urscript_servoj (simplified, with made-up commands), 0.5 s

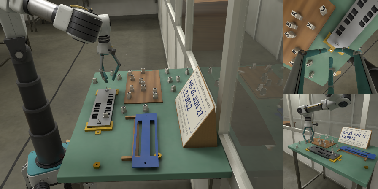R joints 70 48 -102 129 62 -80 -82, 400 -140 70, -1 -2 -100, -98 21 1, 30, tips 0 -22 200, 19 11 200, -18 11 199. Torso joints 523. Base. Camera 188 -1366 680, 26 82 -50, 94 -33 -5
servoj([1.2217, 0.8329, -1.7852, 2.2583, 1.0903, -1.3984, -1.4254])
rq_move(211)
set_thumb([0.000, -0.022, 0.200])
set_index([0.019, 0.011, 0.200])
set_middle([-0.018, 0.011, 0.199])
set_torso([0.523])
set_base([0.000, 0.000, 0.0000])

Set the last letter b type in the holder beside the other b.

servoj([1.2584, 0.4432, -1.7678, 2.0013, 1.1734, -1.4097, -1.6783])
set_thumb([0.000, -0.021, 0.200])
set_index([0.019, 0.010, 0.200])
set_base([0.000, 0.000, 0.0002])
